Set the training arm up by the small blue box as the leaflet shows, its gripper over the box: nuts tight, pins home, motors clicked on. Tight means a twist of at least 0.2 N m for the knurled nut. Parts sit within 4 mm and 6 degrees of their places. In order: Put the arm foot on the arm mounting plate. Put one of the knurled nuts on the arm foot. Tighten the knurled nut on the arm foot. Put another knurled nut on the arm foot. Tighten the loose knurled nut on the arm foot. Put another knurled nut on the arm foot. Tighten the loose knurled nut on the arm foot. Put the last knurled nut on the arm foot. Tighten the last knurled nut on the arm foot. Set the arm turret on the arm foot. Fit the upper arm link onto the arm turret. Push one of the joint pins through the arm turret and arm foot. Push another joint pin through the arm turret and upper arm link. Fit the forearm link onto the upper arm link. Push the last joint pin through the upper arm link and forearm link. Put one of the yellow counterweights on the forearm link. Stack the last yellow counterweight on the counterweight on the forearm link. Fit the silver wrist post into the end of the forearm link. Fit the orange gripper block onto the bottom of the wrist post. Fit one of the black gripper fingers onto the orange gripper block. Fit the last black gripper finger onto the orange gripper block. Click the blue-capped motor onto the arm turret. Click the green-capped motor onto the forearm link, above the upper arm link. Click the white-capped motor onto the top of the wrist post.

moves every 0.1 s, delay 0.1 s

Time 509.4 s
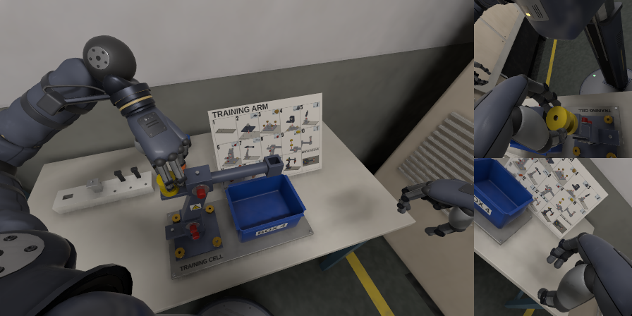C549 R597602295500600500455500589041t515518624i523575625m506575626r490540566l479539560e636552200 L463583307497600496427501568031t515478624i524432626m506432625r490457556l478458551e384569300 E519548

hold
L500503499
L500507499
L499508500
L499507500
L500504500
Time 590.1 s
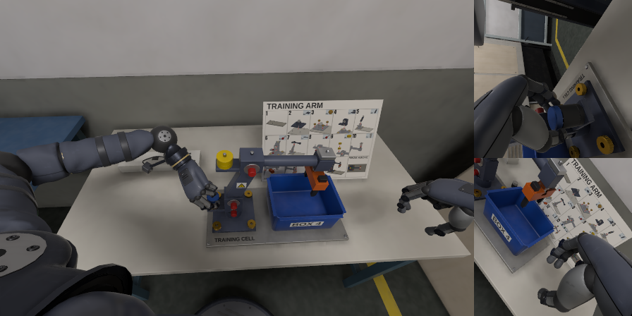C549 R597601295500600500455500589041t515518624i523575625m506575626r490540566l479539560e636553200 L480633325558581514477500597035t514479625i524428626m506430626r490457556l478458551e387575300 E519548

Lt501510499i500488499m500489499r500500503l501502502
Lt501508499i500491499m500491499r500501504l500501503
Lt500505500i500496500r500502507l500501504
Lm501499500r500501504l500501503
L499499499i500502500r500499503l501503504
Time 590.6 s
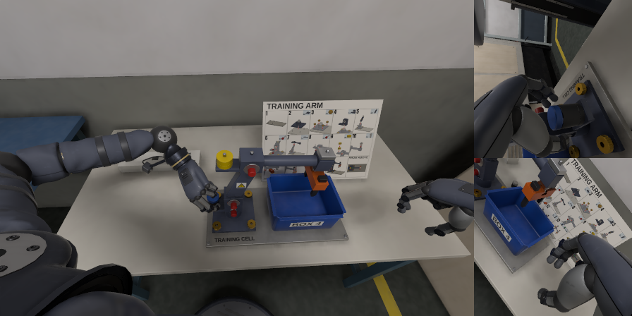C549 R597601295500600500455500589041t515518624i523575625m506575626r490540566l479539560e636553200 L480633325557581514477500597053t515487624i524418625m506420625r490459562l478459554e387575300 E519548

L494493498t500499500r500500502l501502503
L489486498r500500502l501500504
L487483497l501500502
L488485497r500500501l500500501
L493492498r500501501l500500501
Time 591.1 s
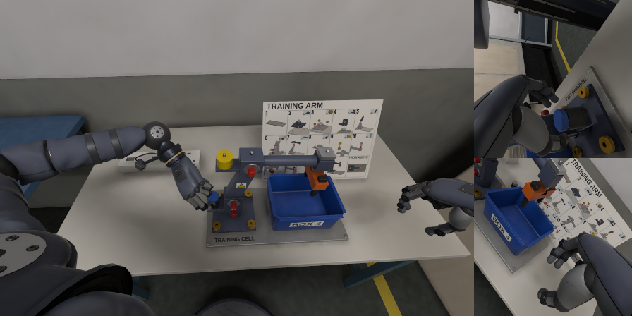C549 R597601295500600500455500589041t515518624i523575625m506575626r490540566l479539560e636553200 L475626323557581514476500597051t515486624i524420625m507420625r490459565l479461559e383570297 E519548

hold
L500500500r500501501
hold
L498499500500499501500
L491497502499494503500
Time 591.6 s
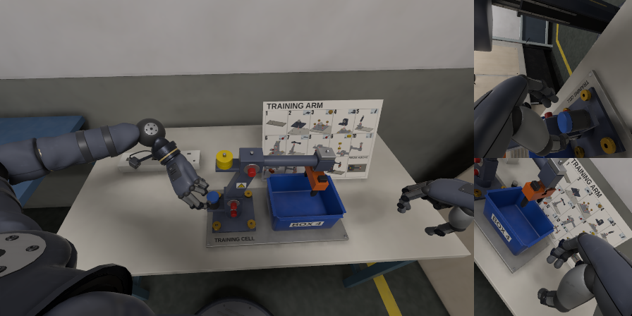C549 R597601295500600500455500589041t515518624i523575625m506575626r490540566l479539560e636553200 L474626323557581514476500597051t515486624i524420625m507420625r490460566l479461560e382569296 E519548

L481494504498487504500
L469491508497480506500
L460490512496475508500
L454490515495472509500
L450490518494470509500
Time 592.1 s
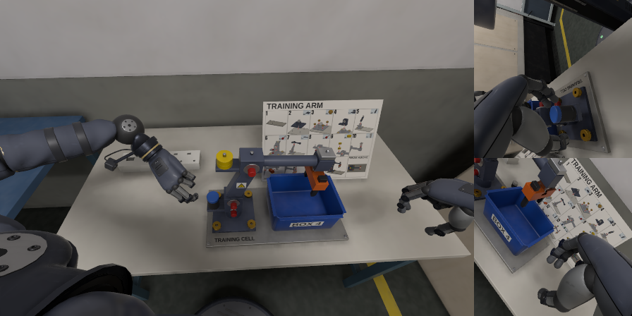C549 R597601295500600500455500589041t515518624i523575625m506575626r490540566l479539560e636553200 L458622328541588526445501584051t515486624i524420625m507420625r490460566l479461560e373557284 E519548

L449491521493470508500
L449493522492470507500
L448494523491470506500
L448495523490470505500
L449496523490470504500
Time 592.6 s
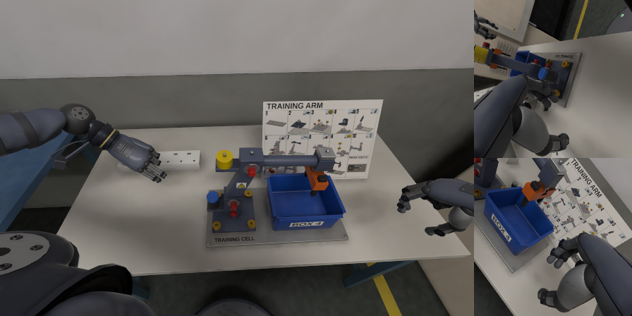C549 R597601295500600500455500589041t515518624i523575625m506575626r490540566l479539560e636553200 L428618339512596527408501540051t515486624i524420625m507420625r490460566l479461560e369545273 E519548

L451497523490470503500e498499494
L453499523489470502500e499503497
L456500522489470500500e500503501
L462503518490473499500e501501503
L469503515492476499500
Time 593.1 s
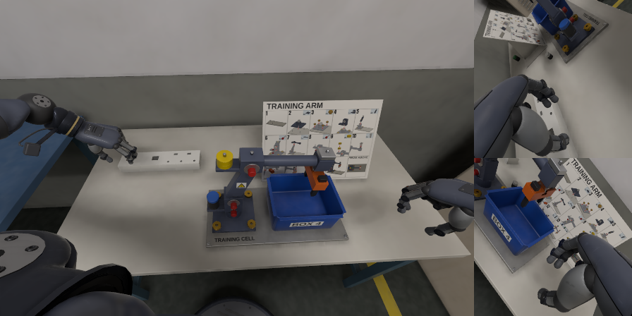C549 R597602295500600500455500589041t515518624i523575625m506575626r490540566l479539560e636553200 L400618351500600507402501479051t515486624i524420625m507420625r490460566l479461560e369546272 E519548

L479504510494482500500
L488503506496488499500
L495502502499494500500
L498501500500498500500
hold
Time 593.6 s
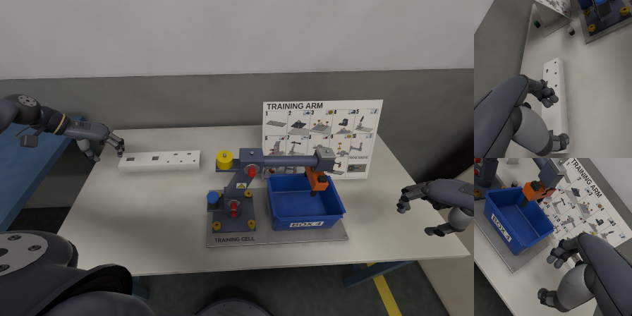C549 R597602295500600500455500590041t515518624i523575625m506575626r490540566l479539560e636553200 L394619354500600500409500460051t515486624i524420625m507420625r490460566l479461560e369546273 E519548

hold
B500500499
B501500493
B504500480
L502500501 B507500465
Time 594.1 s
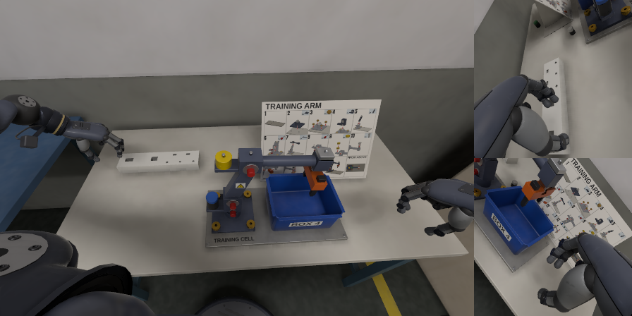C549 R597601295500600500455500589041t515518624i523575625m506575626r490540566l479539560e637553200 L394619354501600500409501460051t515486624i524420625m507420625r490460566l479461560e370546273 E519548

R502501500 B510500452
B512499442
L502499501 B514499433
R501500499 B515499428
B515499426
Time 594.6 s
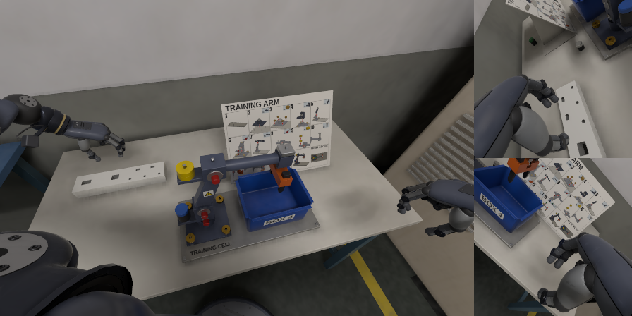C549 R597602295500600500455500589041t515518624i523575625m506575626r490540566l479539560e636553202 L394619354501600500408501460051t515486624i524420625m507420625r490460566l479461560e367547269 E519548

B515499426
B515499429
B514499435
B512499443
B509499455
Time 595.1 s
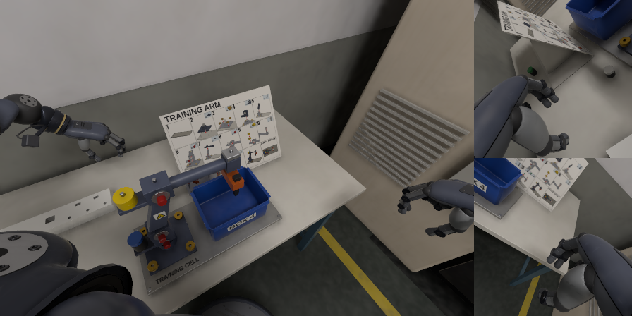C549 R597602295500600500455500589041t515518624i523575625m506575626r490540566l479539560e636553199 L394619354500600500408500460051t515486624i524420625m507420625r490460566l479461560e369547273 E519548

L499500499 B507500468
L498500498 B504500483
R498499500
R498499501 L498500499
hold
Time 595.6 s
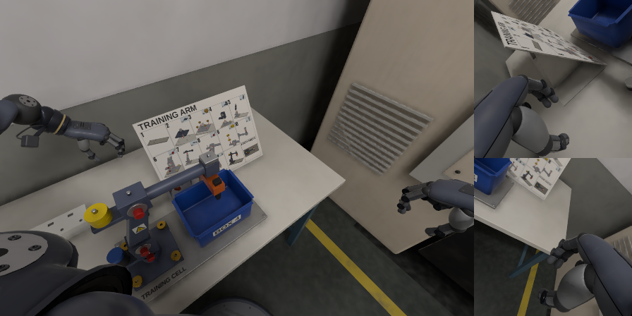C549 R597602295500600500455500590041t515518624i523575625m506575626r490540566l479539560e636553200 L394619354500600500408500460051t515486624i524420625m507420625r490460566l479461560e369546273 E519548

hold
hold
hold
hold
E501500
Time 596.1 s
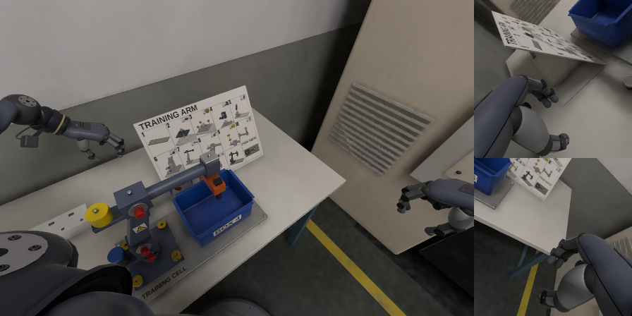C549 R597602295500600500455500590041t515518624i523575625m506575626r490540566l479539560e636553200 L394619354501600500408500460051t515486624i524420625m507420625r490460566l479461560e369546273 E519548

E516504
E545512
E575521
E593526
E591526
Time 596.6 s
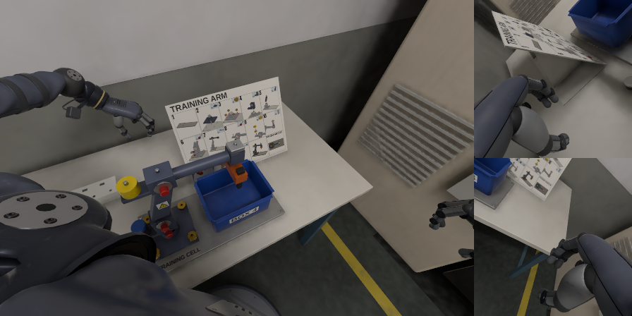C554 R613600263500600500485500599041t515518624i523575625m506575626r490540566l479539560e621551160 L438617382500600500400500490051t515486624i524420625m507420625r490460566l479461560e390545313 E537553

E567519
hold
hold
hold
hold
